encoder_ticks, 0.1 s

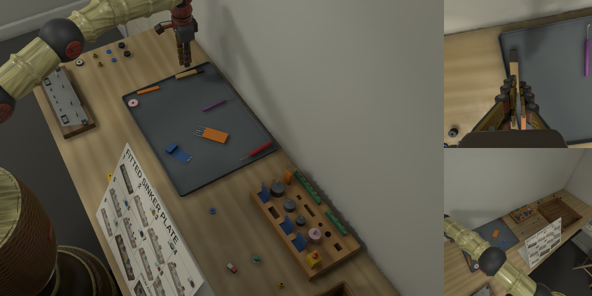R joints -35 68 1 38 0 74 25, 721 490 87, 0 0 -100, 17 -99 0, 5. Torso joints 187. Base. Camera 597 -688 1196, 12 57 -81, 98 -22 -1
1648,2818,2055,2479,2050,2886,2336,5,187,0,0,2048

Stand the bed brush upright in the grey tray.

1649,2817,2056,2480,2051,2885,2335,7,187,-3,8,2048
